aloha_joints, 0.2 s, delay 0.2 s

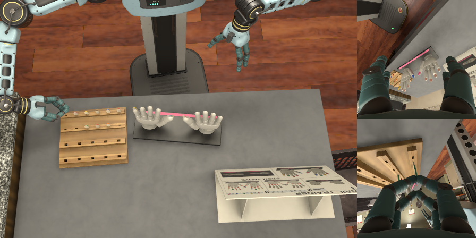R joints 92 82 -122 69 -32 85 -21, 374 -444 90, -4 75 -66, -98 9 17, 0, tips 19 -5 129, 19 7 130, -19 4 131, -19 -5 130. L joints 85 70 -61 139 103 -93 -74, 343 173 276, 15 -21 -97, 81 58 0, 112, tips 18 66 131, 19 -66 131, -19 -66 131, -19 66 131. Torso joints 719. Base. Camera 994 -103 1445, -35 6 -93, 16 99 0
[1.478, 1.217, -1.057, 2.420, 1.803, -1.618, -1.293, 1.00, 0.018, 0.066, 0.131, 0.019, -0.066, 0.131, -0.019, -0.066, 0.131, -0.019, 0.066, 0.131, 1.602, 1.435, -2.135, 1.196, -0.566, 1.490, -0.364, 0.00, 0.019, -0.005, 0.129, 0.019, 0.007, 0.130, -0.019, 0.004, 0.131, -0.019, -0.005, 0.130, 0.719, 0.000, 0.000, 0.000]

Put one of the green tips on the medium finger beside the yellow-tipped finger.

[1.478, 1.217, -1.057, 2.419, 1.803, -1.618, -1.293, 1.00, 0.018, 0.066, 0.131, 0.019, -0.066, 0.131, -0.019, -0.066, 0.131, -0.019, 0.066, 0.131, 1.614, 1.446, -2.126, 1.205, -0.577, 1.502, -0.349, 0.00, 0.019, 0.019, 0.112, 0.019, -0.030, 0.099, -0.019, -0.034, 0.097, -0.019, 0.032, 0.098, 0.719, 0.000, 0.000, 0.000]
